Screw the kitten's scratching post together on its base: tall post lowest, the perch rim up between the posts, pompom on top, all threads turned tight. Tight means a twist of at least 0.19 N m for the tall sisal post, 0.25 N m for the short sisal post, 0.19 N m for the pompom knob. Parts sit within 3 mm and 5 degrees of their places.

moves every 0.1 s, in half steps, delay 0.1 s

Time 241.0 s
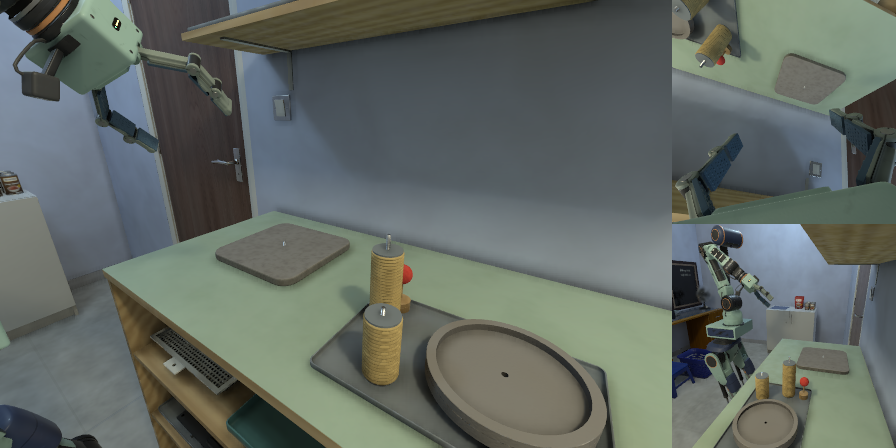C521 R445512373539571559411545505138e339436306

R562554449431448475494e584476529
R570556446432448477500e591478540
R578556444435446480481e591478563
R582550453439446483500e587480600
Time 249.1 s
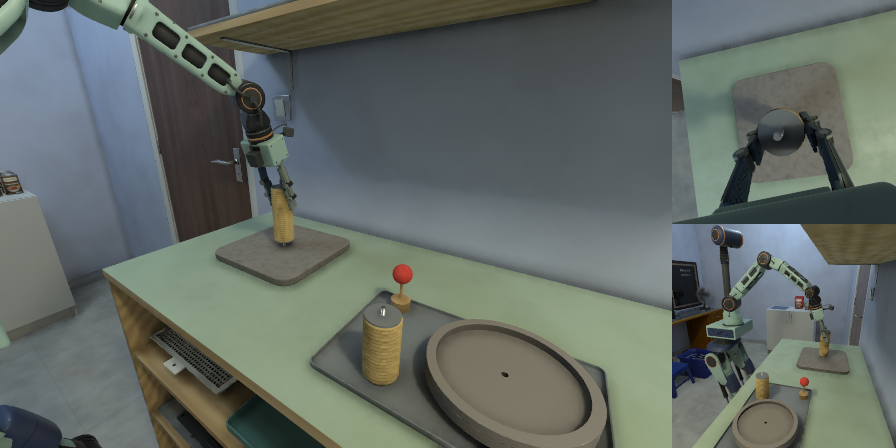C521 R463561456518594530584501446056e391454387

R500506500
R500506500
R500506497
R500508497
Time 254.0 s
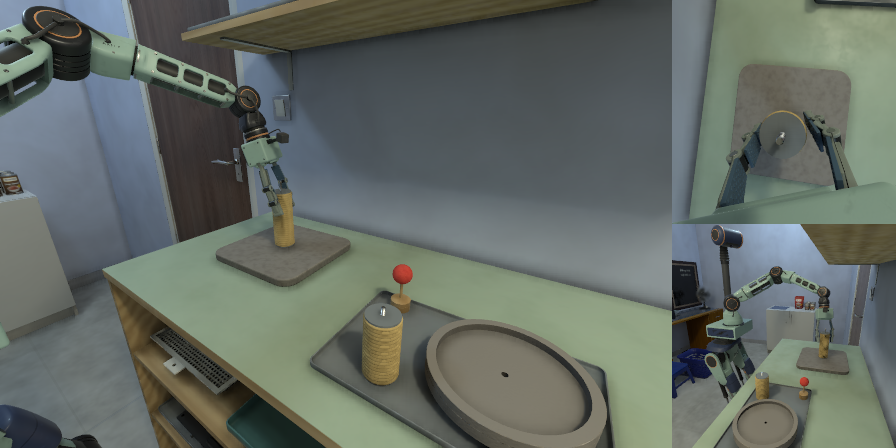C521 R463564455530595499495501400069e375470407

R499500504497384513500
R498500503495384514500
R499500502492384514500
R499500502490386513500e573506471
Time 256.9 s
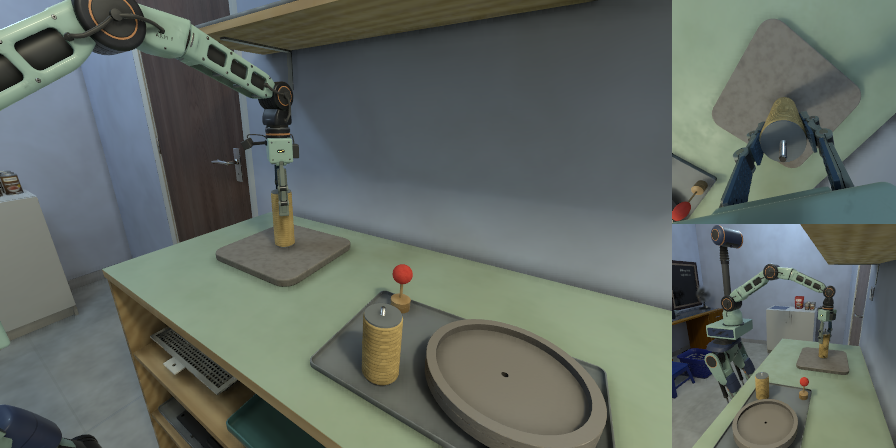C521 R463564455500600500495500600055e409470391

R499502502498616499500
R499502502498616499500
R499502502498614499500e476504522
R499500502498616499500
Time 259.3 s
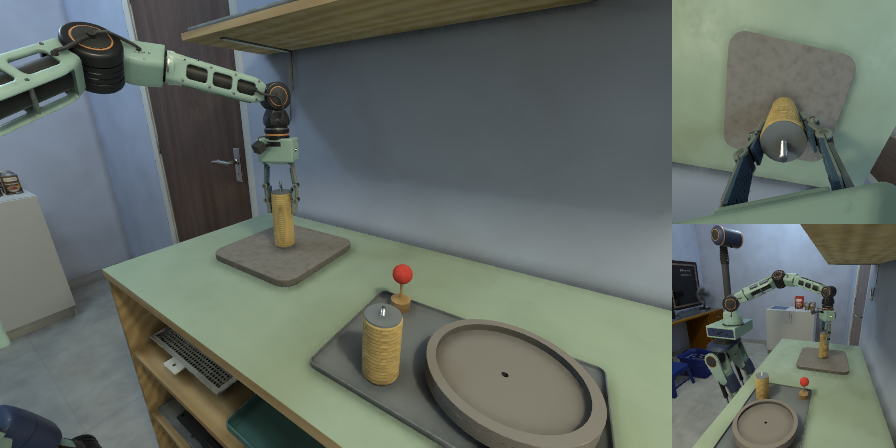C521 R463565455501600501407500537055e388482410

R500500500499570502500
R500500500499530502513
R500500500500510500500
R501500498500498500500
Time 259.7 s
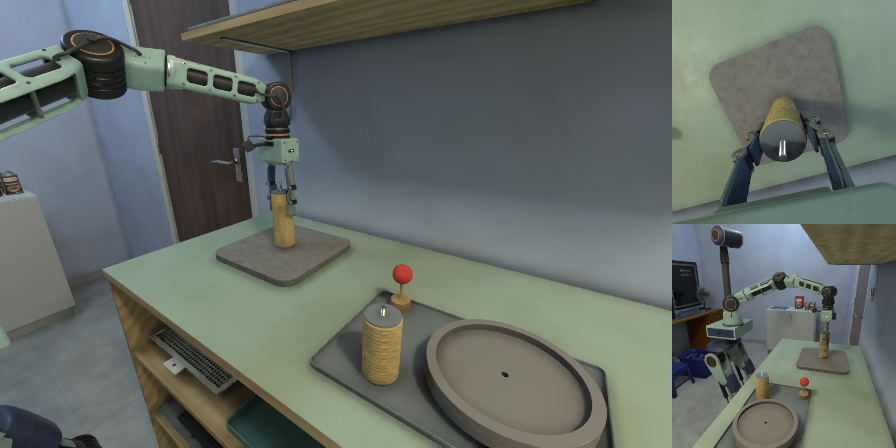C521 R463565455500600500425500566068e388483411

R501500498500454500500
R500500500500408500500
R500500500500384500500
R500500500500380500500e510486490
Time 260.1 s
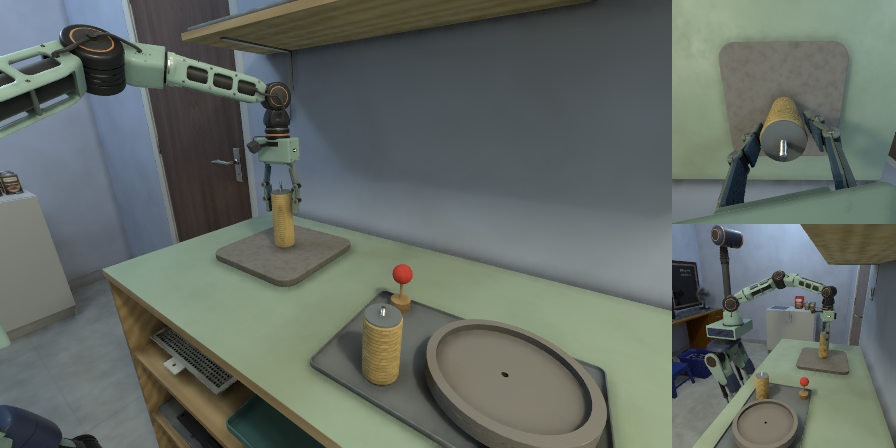C521 R463565455501600500401501515068e389481409

R500500500502380501500
R498500499500382503500
R501500498500380500500
R500500500500382500500e509488489
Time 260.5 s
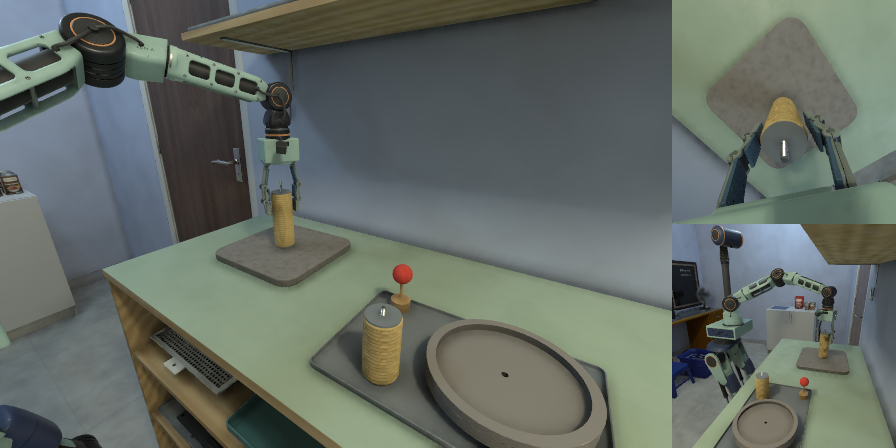C521 R463565455500600500426501432068e392477406

R498500499500380500500
R500500500502380501500
R501500498502382501500
R500500500499382502500
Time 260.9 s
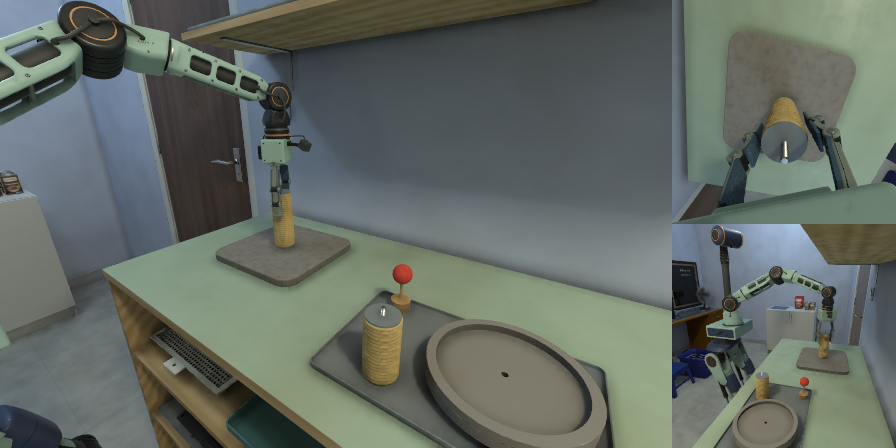C521 R463565455500600501507501400068e395474403

R499498502500382500500e513494490
R499500502502380501500
R500500500502380501500
R503500500500380500500
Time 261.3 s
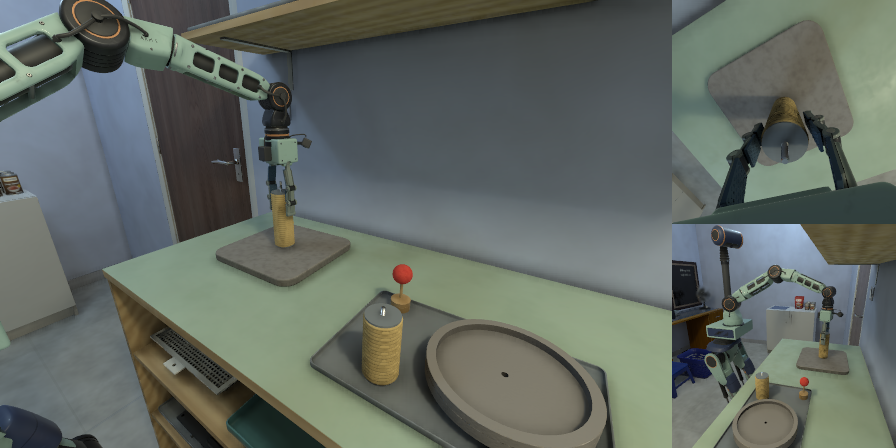C521 R463565455500600501582500442068e398473400

R500500500500380500500
R497500500500382500500
R500500500502382501500
R500500500502382501500e517496488
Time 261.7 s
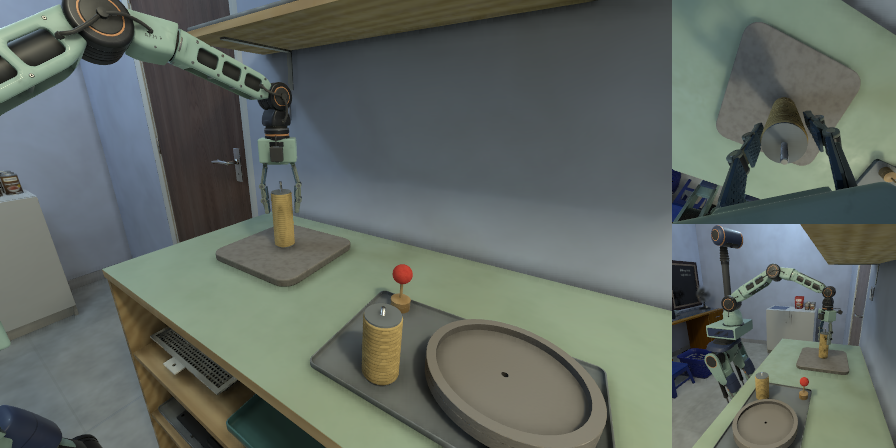C521 R463565455500600501596500528068e402471396

R500500500500382500500
R499500502500380500500
R500500500500380500500
R501500498500382500500
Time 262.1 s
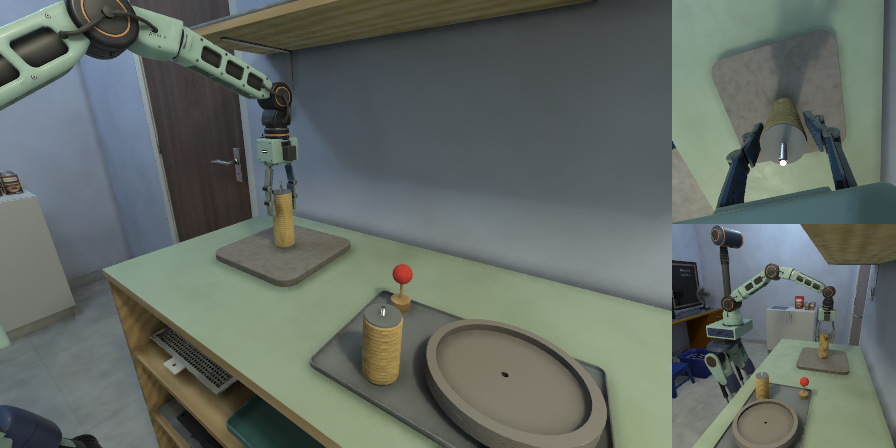C521 R463565455501600500538500592068e406470393

R500500500502382501500
R500500500502384501500
R500500500500408500500
R500500500500438500479e505500496
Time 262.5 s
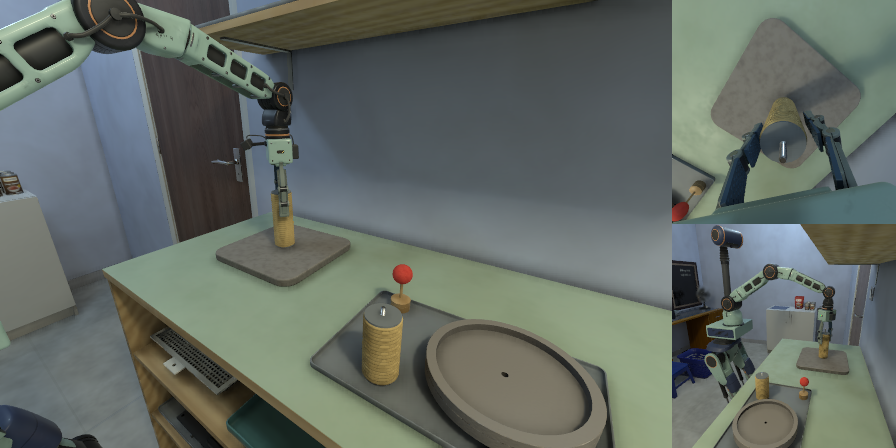C521 R463565455501600500460500591068e410470389

R500500500500464500500
R500500500500482500500
hold
hold
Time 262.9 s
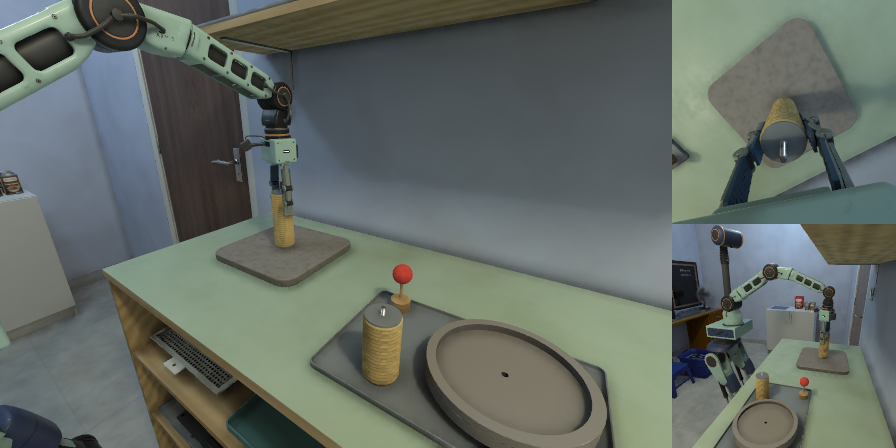C521 R463565455501600500444500583056e410470389

hold
hold
R500500500500546500500
R500500500500594500500
R500500500500614500500
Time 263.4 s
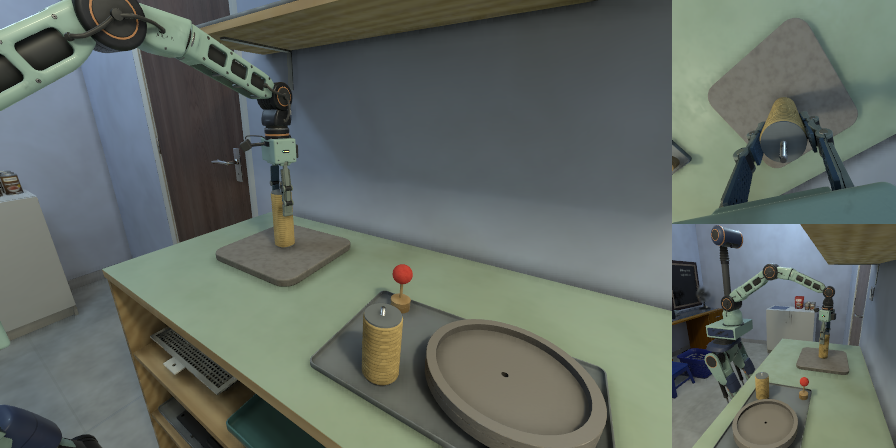C521 R463565455501600500464500593055e409470390

R500500500500614500500
R500500500500614500500
R500500500498614499500
R500500500498614499500e477504520
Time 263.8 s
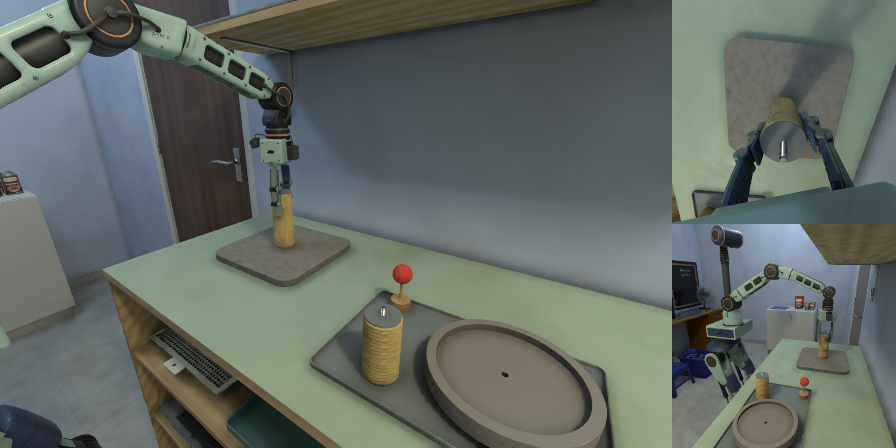C521 R463565455500600501547500588055e406470393

R500500500498612499500
R500500500498612499500
R500500500498614499500
R500500500498614499500
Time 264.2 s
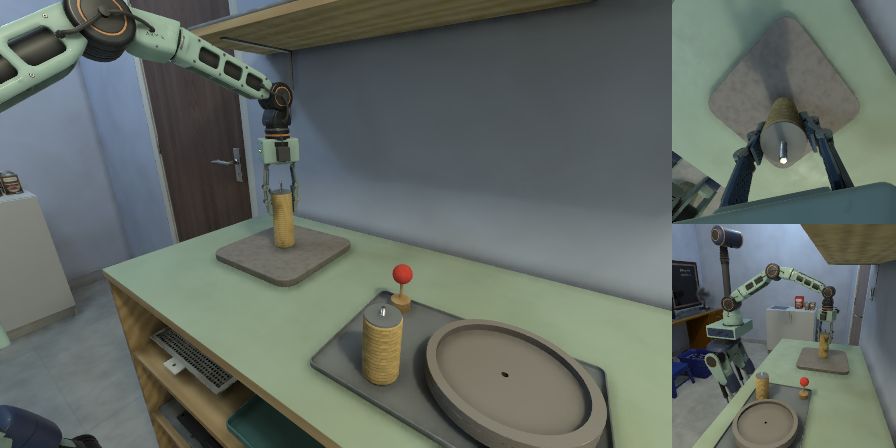C521 R463565455500600501597500523055e401471397

R500500500498614499500
R500500500498614499500
R500500500498612499500e480512520
R500500500498614499500
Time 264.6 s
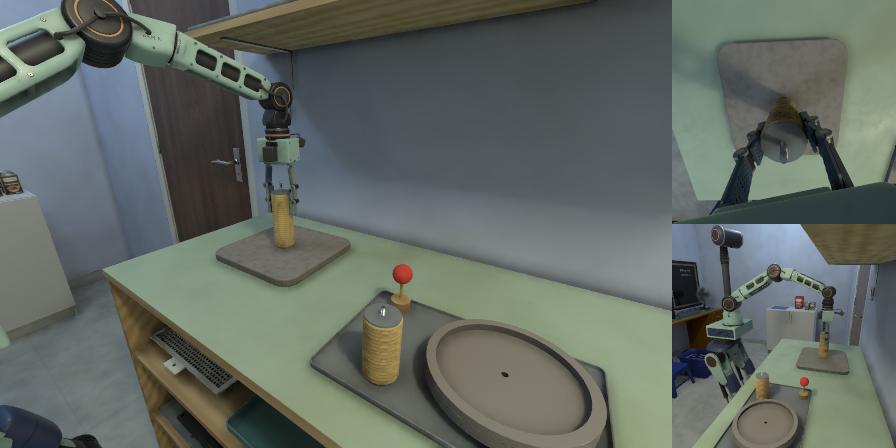C521 R463565455500600500582500442055e398473400

R500500500498614499500
R500500500498614499500
R500500500498612499500
R500500500498614499500
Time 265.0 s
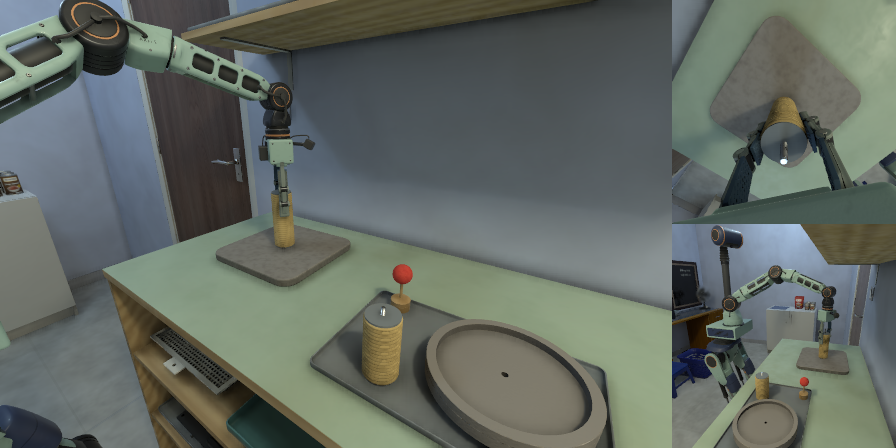C521 R463565455500600501510501401055e395475403

R500500500497614498500e481516521
R500500500496614499500
R500500500497612500500
R501500498497614500500
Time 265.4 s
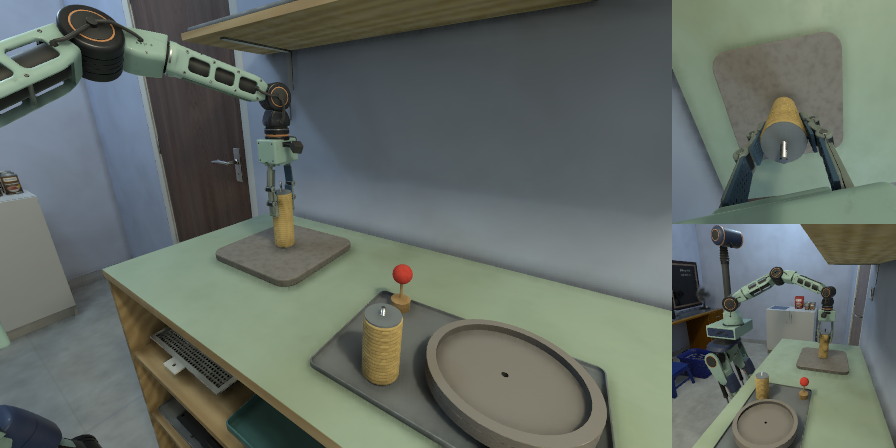C521 R463565455500600501432501427055e391477406

R501500498497612500500e489522517
R501500498497612500500
R501500498497614500500
R501500498499614502500
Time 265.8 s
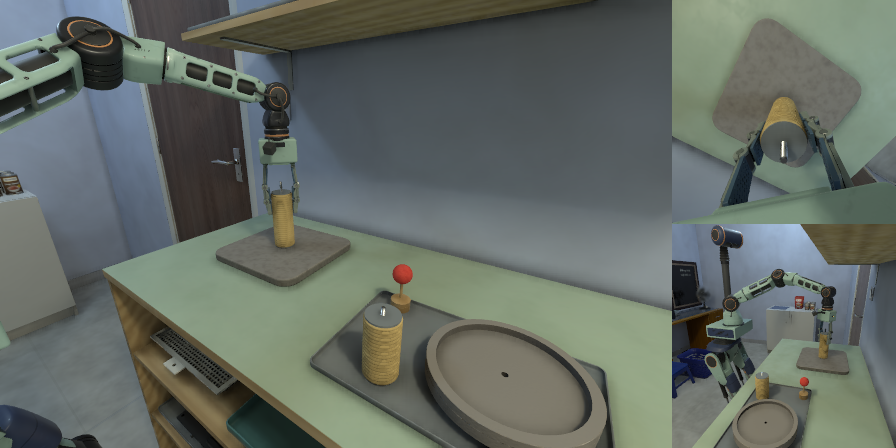C521 R463565455501600501400501503055e388481410

R501500498499606502500
R501500498499570502500
R501500498500530500513
R501500498500510500500
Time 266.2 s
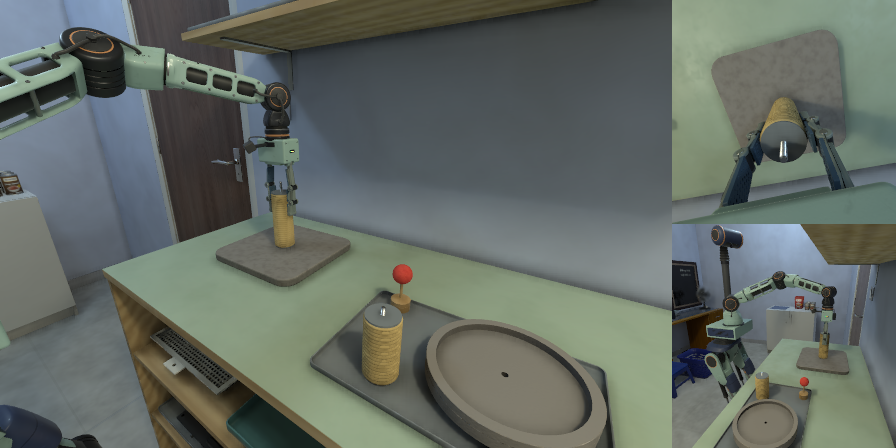C521 R463565455500600500421500561055e388483411

R501500498500498500500e500504503
R499500502500454500500e502500501
R499500502502406501500
R500500500502386501500
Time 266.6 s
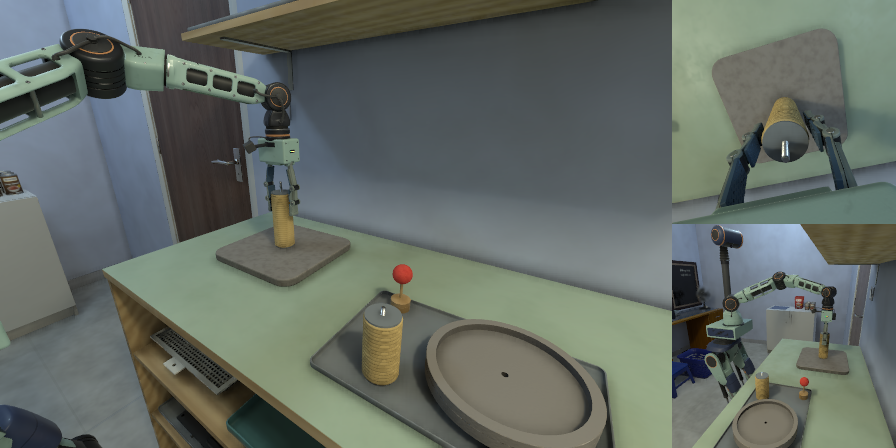C521 R463565455501600500410500543069e388482410

R501500498500382500500
R499500502500380500500
R499500502499382502500e510492490
R500500500500382500500
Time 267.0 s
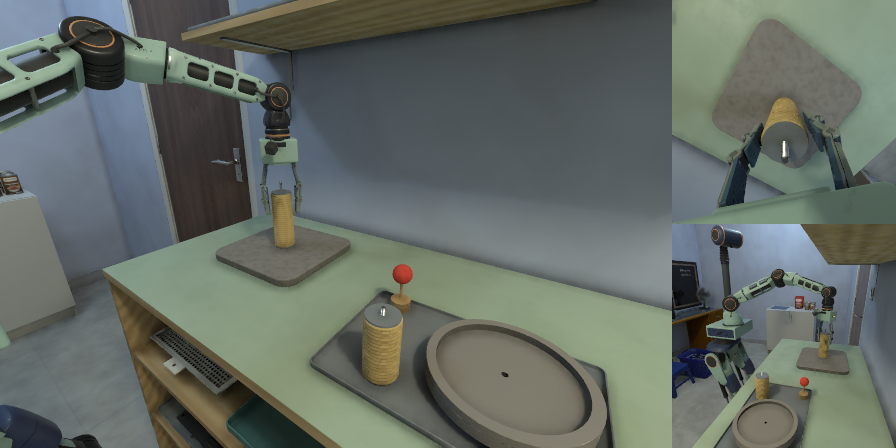C521 R463565455500600500410500457069e391479407

R500500500502380501500
R498498499502380501500
R500500500500380500500
R500500500500382500500
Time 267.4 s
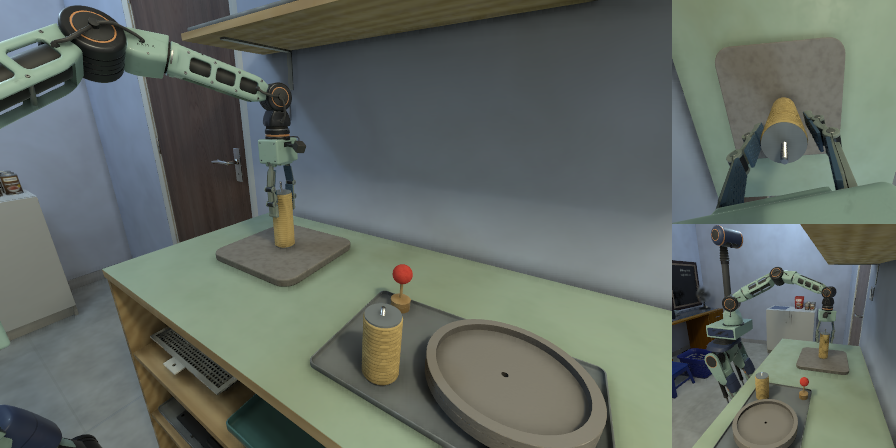C521 R463565455501600501477501403069e394475404

R500500500499382502500e514492488
R500498500500382503500
R499502502502380501500
R501500498502380501500
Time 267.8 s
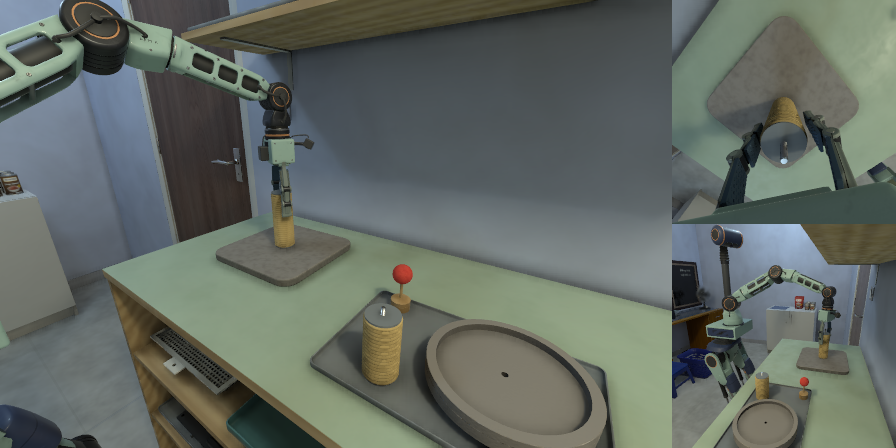C521 R463565455500600500561500421069e398473401

R498500499500380500500
R499500502500380500500e513494487
R500500500500380500500
R502498501502380501500
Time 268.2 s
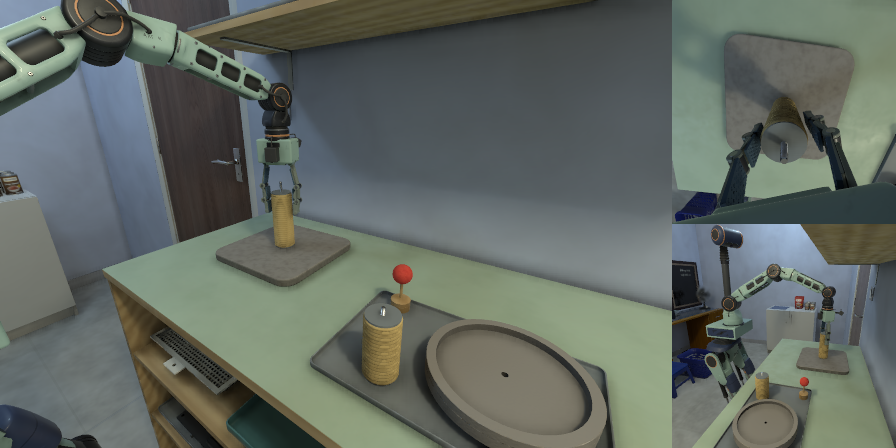C521 R463565455500600500600500498069e401471397

R500500500502380501500
R500500500500382500500
R500500500500382500500
R500500500502382501500e515498487
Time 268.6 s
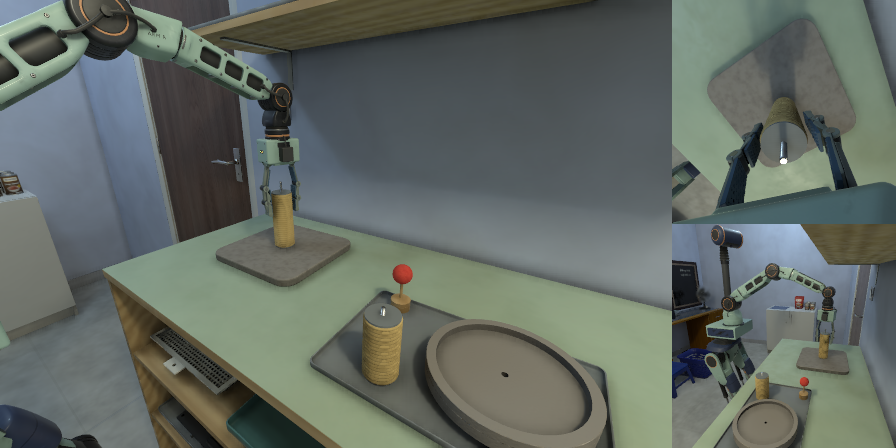C521 R463565455501600500564499577069e406470393

R500500500502380501500
R500500500500382500500
R500500500500386500500
R500500500500412500500
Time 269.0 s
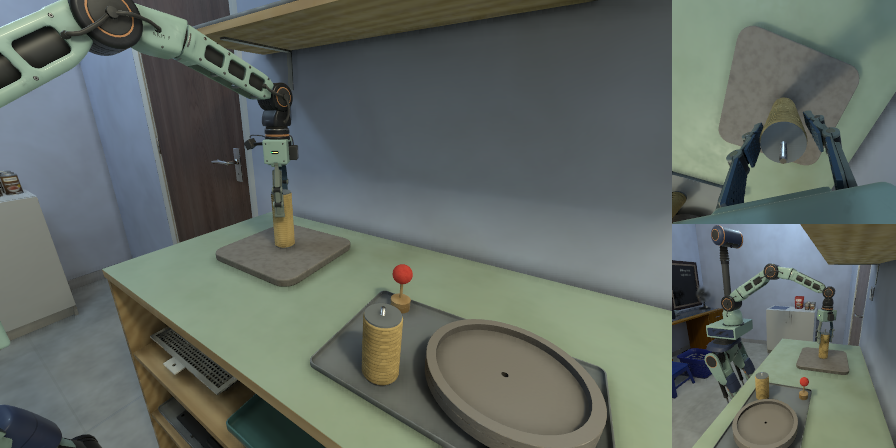C521 R463565455501600500481500598069e409470390

R500500500500444500478
R500500500500468500500
R500500500502484501500
hold
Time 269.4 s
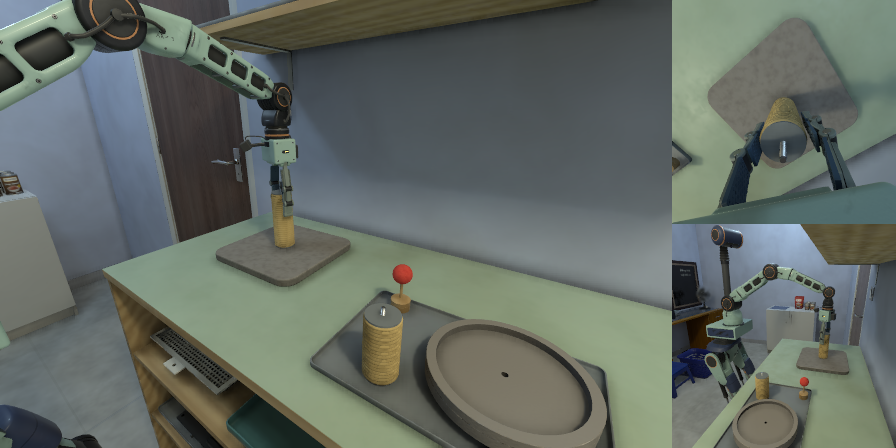C521 R463565455501600500445500583056e411470389

R500500500500498500500
hold
hold
R500502500500548500500
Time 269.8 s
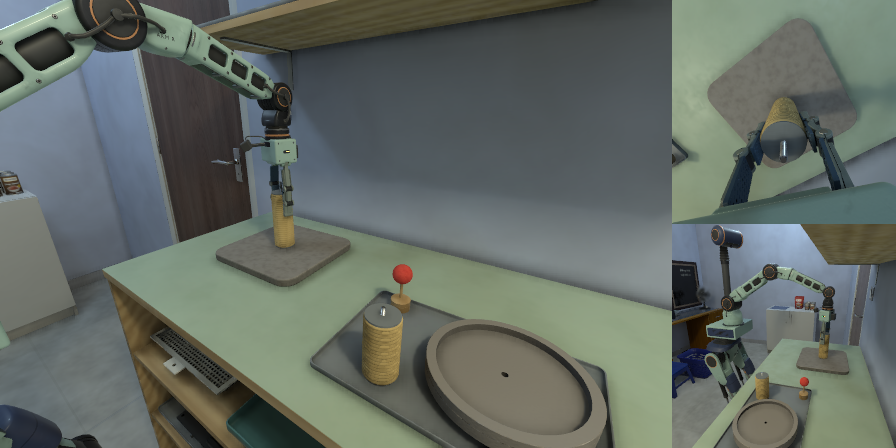C521 R463565455501600500443500582055e411470389

R500502500500594500500
R500502500500610500500
R500502500500614500500e477502520
R500502500500614500500
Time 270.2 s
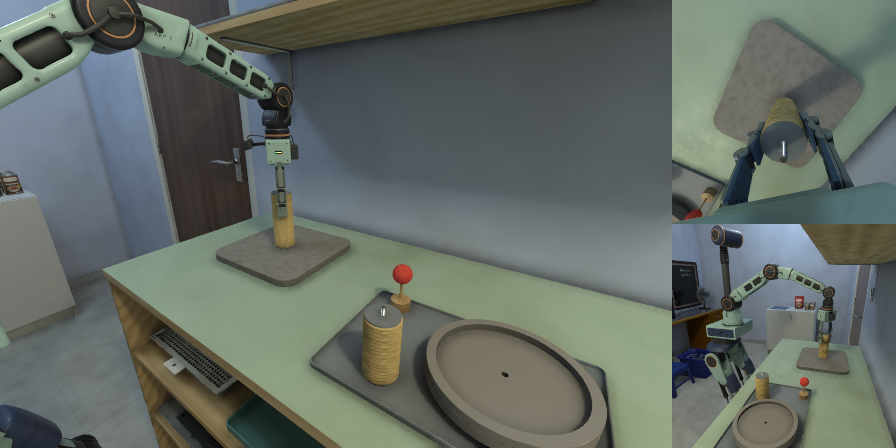C521 R463565455500600500505500600055e407470392

R500502500498612499500
R500502500498612499500
R500502500498614499500
R500502500497612500500
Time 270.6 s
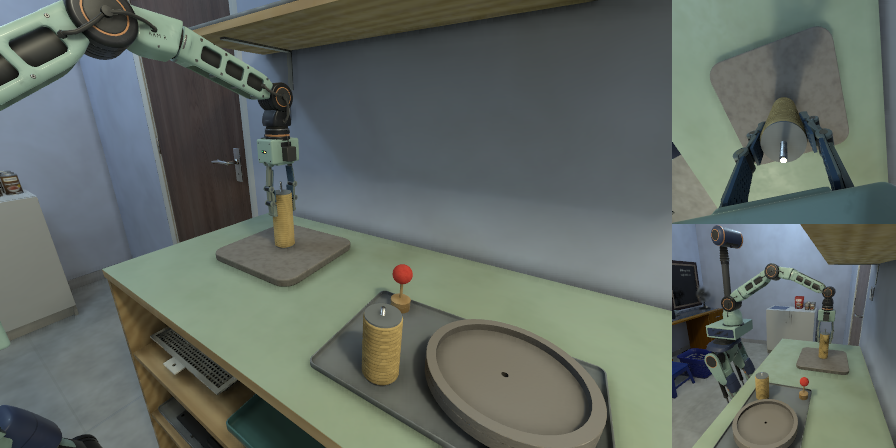C521 R463565455500600501579499562055e403470395

R500502500497612500500
R500502500497614500500
R500502500497612500500
R500502500498612499500e480510520
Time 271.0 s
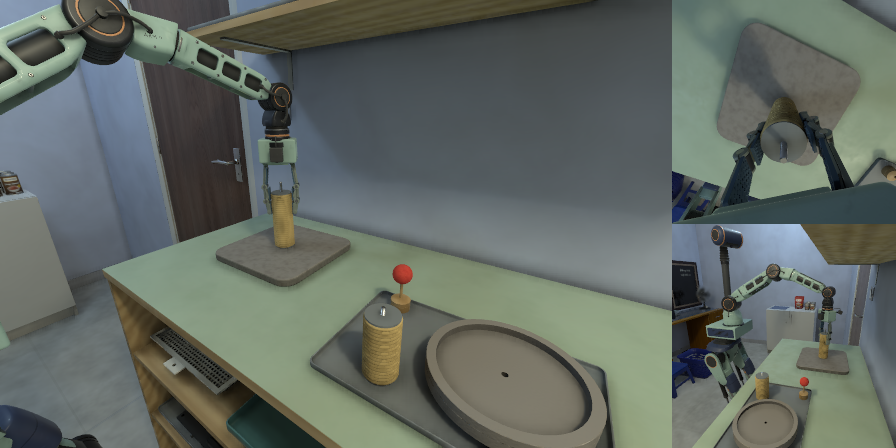C521 R463565455500600500598500483055e400472398

R500502500500612500500
R501502498498612499500
R501502498498612499500
R501502498498612499500
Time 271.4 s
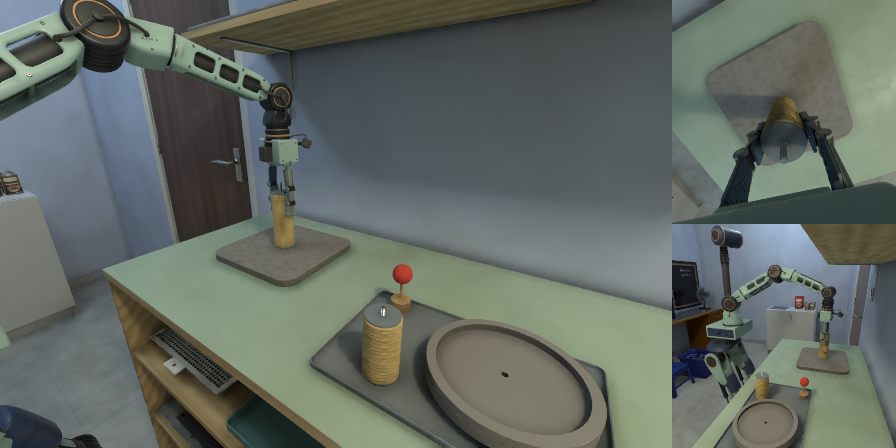C521 R463565455500600501552501415055e396474402

R500502500498612499500e480514520
R500500500498612499500
R500500500498612499500
R501500498497612500500
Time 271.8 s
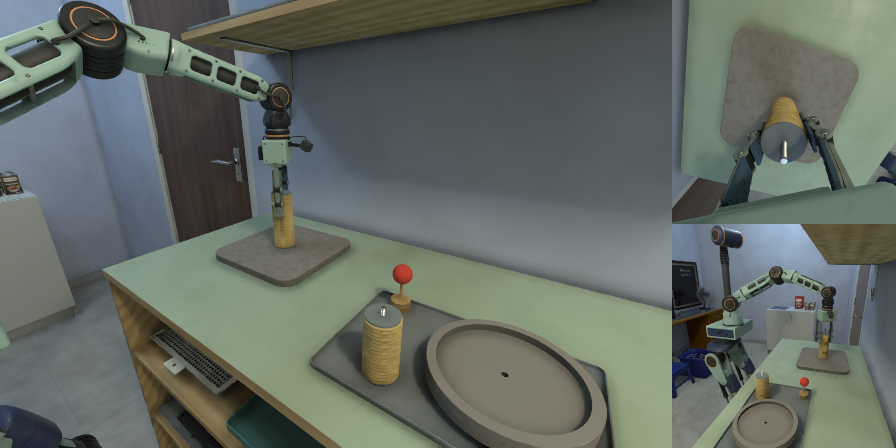C521 R463565455500600501472501404055e393476405

R501500498497614500500
R501500498496614499500
R501500498497612500500e487524520
R501500498497612500500
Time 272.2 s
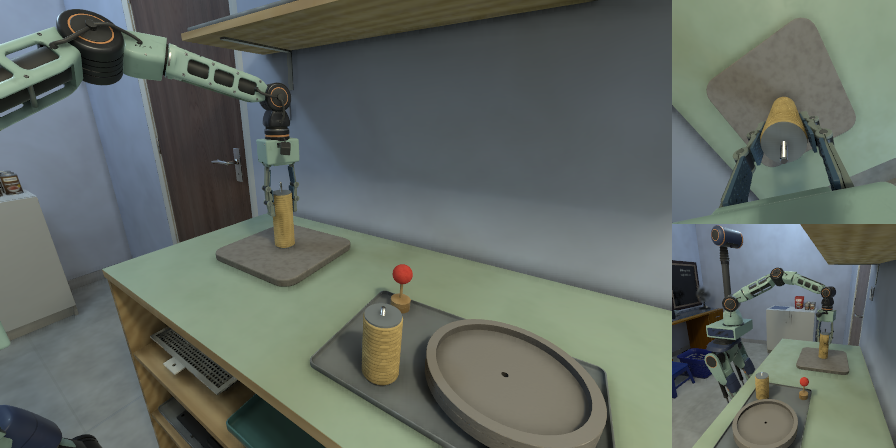C521 R463565455501600501409501458055e390479408

R501500498497612500500
R501500498497614500500
R501500498499606502500
R501500498499568502500
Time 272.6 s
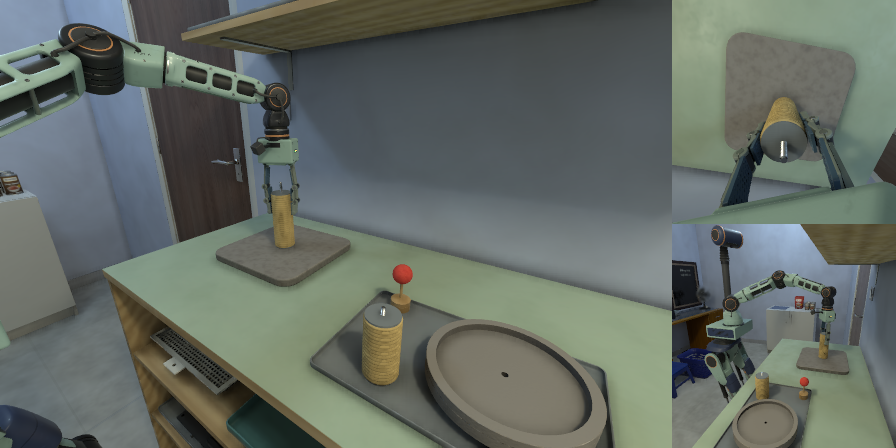C521 R463565455501600500408500539055e388483411

R501500498500530500513
R501500498500510500500
R500500500500498500500
R499502502499454502500
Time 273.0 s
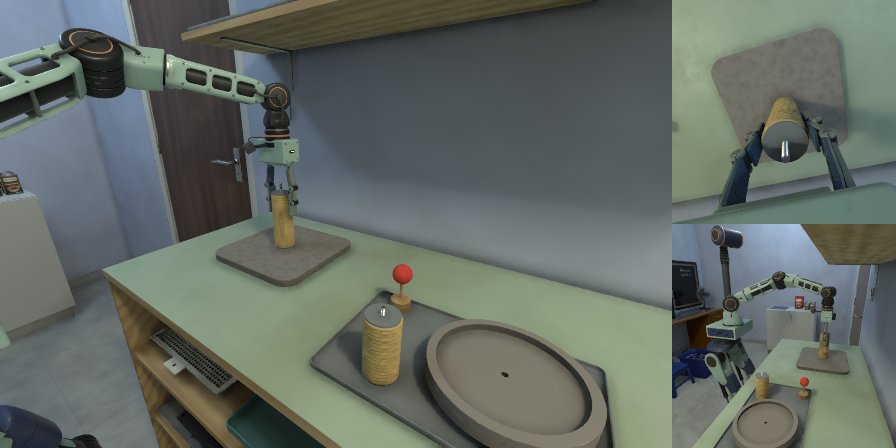C521 R463565454501600500419500559069e387483411

R499500502499408502500e508492493
R500500500502384501500
R500500500502380501500
R500500500502382501500
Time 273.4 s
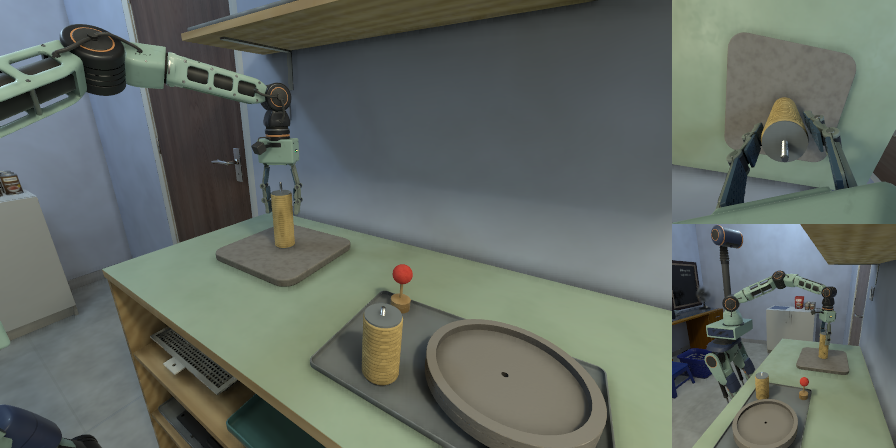C521 R463566455500600500400500495068e390480409

R500500500500384500500e511488489
R500500500500382500500
R500498500500380500500
R501498498502384501500
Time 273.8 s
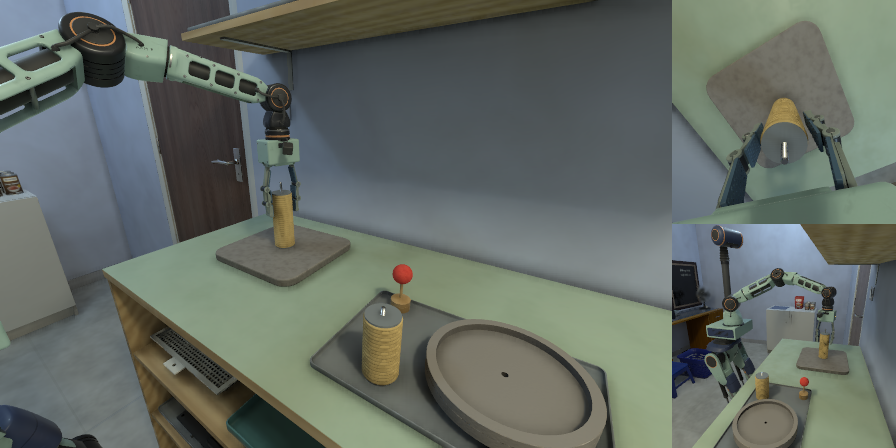C521 R463565455501600500440501420068e392477406

R500500500502382501500e513488487
R500502500500382500500
R497500500500382500500
R500498500500382500500
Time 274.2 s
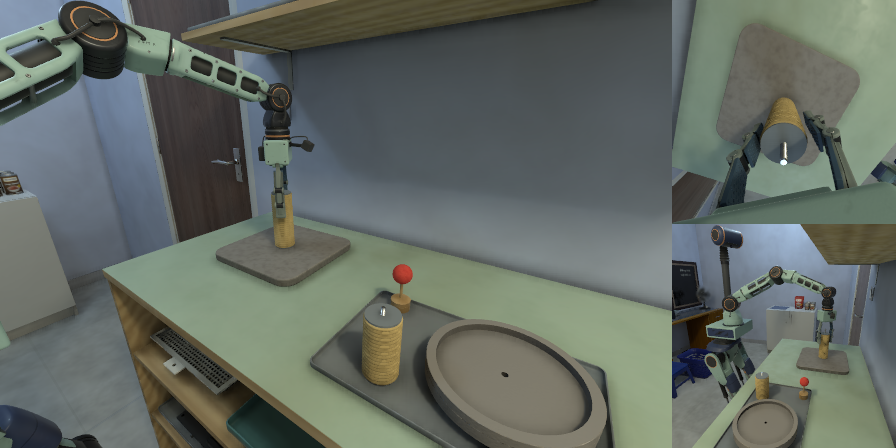C521 R463566455501600500525500403068e395474402

R500500500499384502500
R500502500499382502500
R500500500502382501500
R500498500502382501500e513492487
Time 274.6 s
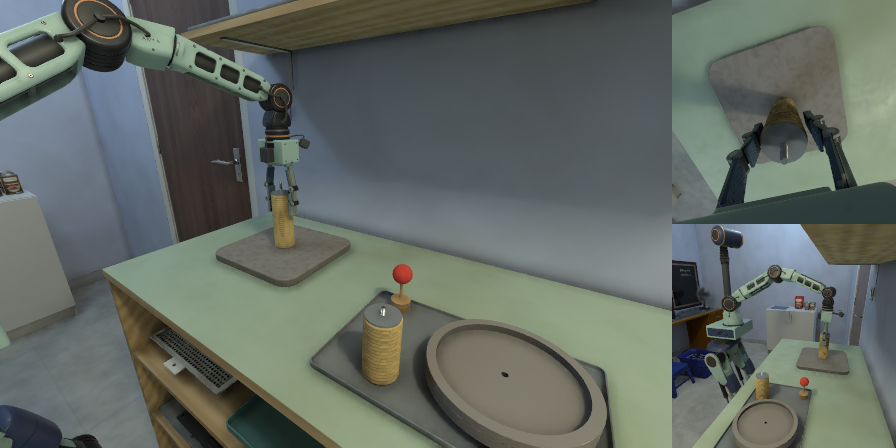C521 R463566455500600500590500457068e400472399

R500500500502382501500
R499502502500382500500
R500500500500382500500
R500498500502382501500
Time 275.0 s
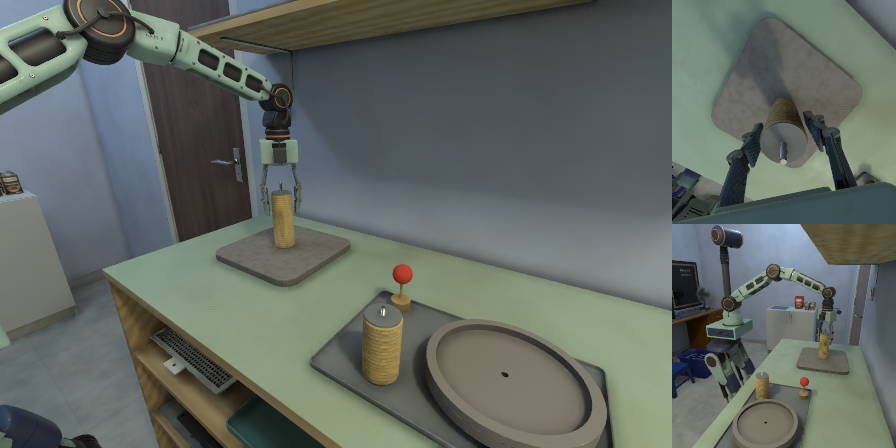C521 R463566455500600500590500543068e403471396

R500500500502382501500
R500500500500384500500
R500500500500382500500e514500488
R500500500500382500500
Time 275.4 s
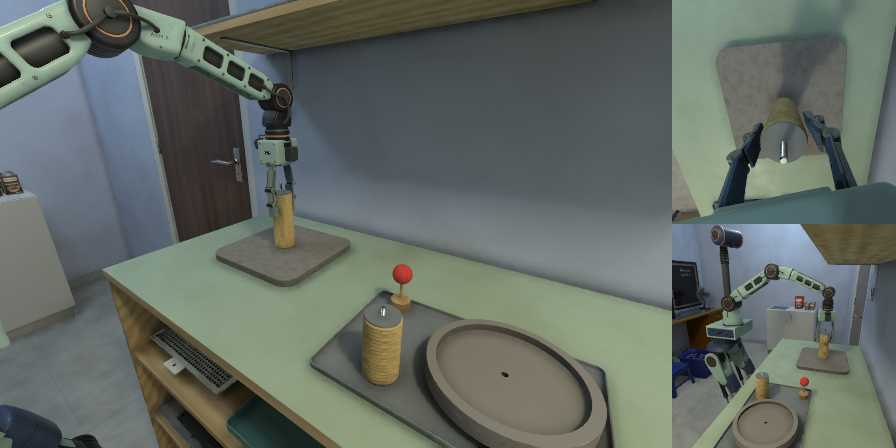C521 R463565455501600500524500597068e407470392

R500500500502386501500
R500500500502414501500
R501500498500446500479
R500500500500470500500
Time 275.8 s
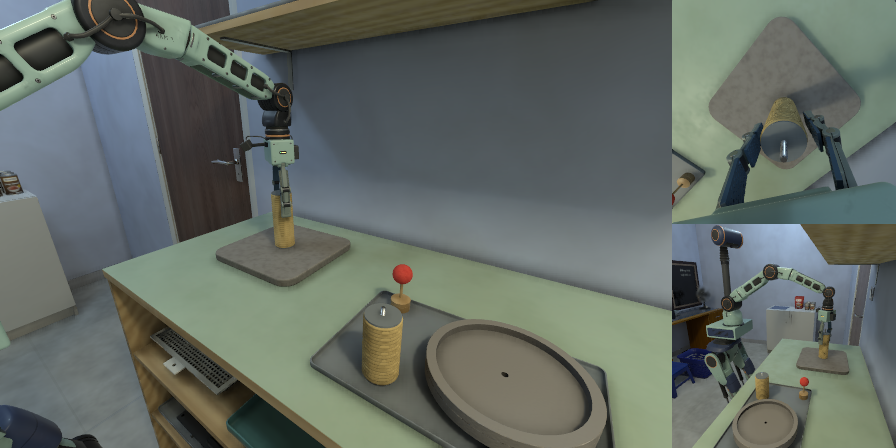C521 R463565455500600500453500588068e410470389

R499500502500484500500
hold
R500502500500498500500
hold
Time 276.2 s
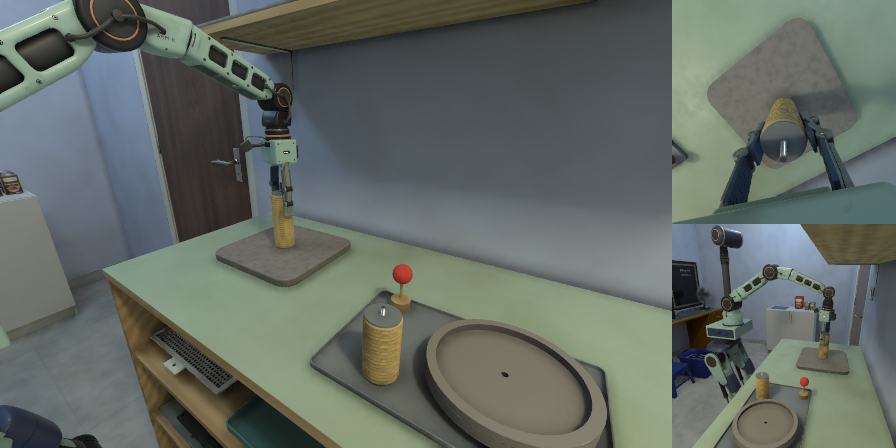C521 R463565455500600500444500583056e411470389

hold
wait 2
R500502500500546500500
R500502500500594500500
R500502500500612500500
